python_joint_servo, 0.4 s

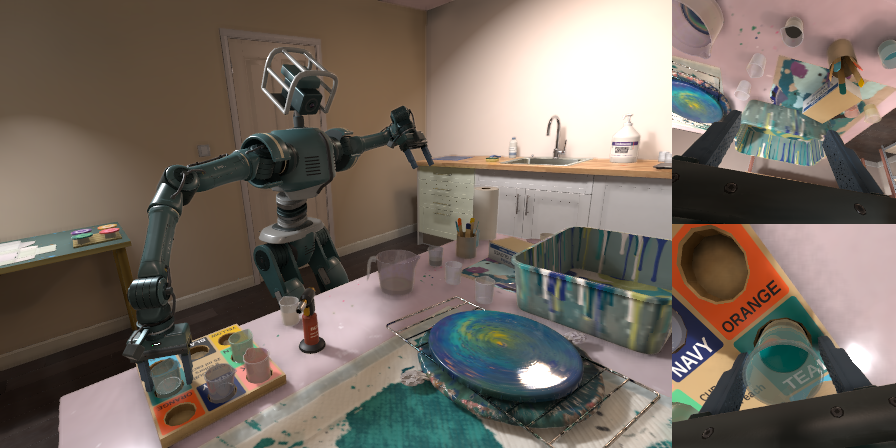R joints 60 86 -111 52 -54 51 -5, 232 -725 37, 0 0 -100, -67 -74 0, 70. L joints 108 73 -82 132 89 -83 46, 408 246 389, 49 -13 -86, 26 97 0, 87. Torso joints 425. Base. Camera 925 -1009 539, -58 77 -26, 81 58 -7
right.servo_j([1.055, 1.509, -1.942, 0.910, -0.951, 0.885, -0.079])
right.gripper.move(0.070)
left.servo_j([1.881, 1.269, -1.436, 2.301, 1.552, -1.455, 0.798])
left.gripper.move(0.087)
torso.move(0.425)
base.move(0.000, 0.000, 0.000)

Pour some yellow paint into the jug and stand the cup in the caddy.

right.servo_j([1.152, 1.620, -1.835, 1.020, -1.142, 1.021, -0.006])
